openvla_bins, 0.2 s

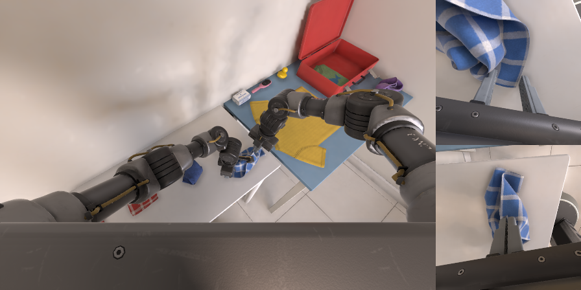R 171 20 856, -14 53 84, 72 63 -28, 2. L 46 123 879, 0 50 87, -26 84 -48, 38. Base. Head 0 60. Camera 1598, 0 -50 -87

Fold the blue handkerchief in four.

128 128 129 128 128 128 0 128 128 128 128 128 128 88 128 128 128 128 128
